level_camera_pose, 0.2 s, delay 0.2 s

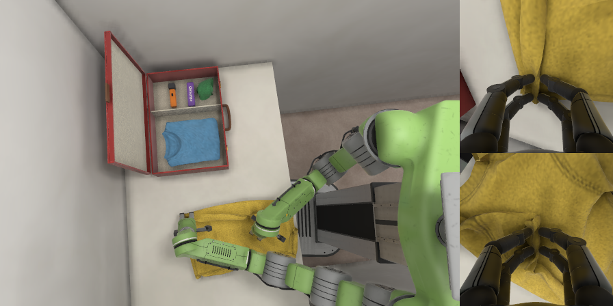R 118 1228 -63, 1 100 -10, -58 -8 -81, 8, tips 18 -13 146, 18 11 145, -18 11 145, -18 -11 145. L -177 1235 -45, -11 96 25, 10 26 -96, 7, tips 18 13 146, 18 -10 145, -18 -12 145, -18 10 144. Base. Camera 1257, -1 98 19, 100 1 0
R530807234501600490442492419008t500500500i500500500m500500500r500500500 L456809239489596525510526404007t500500500i500500500m500500500r500500500 B500500500

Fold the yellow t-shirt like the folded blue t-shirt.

R528806231500600494442496419028t500492501i500511502m500510501r500491502 L456808236489596525510526404028t500511501i500490502m500490501r500512502
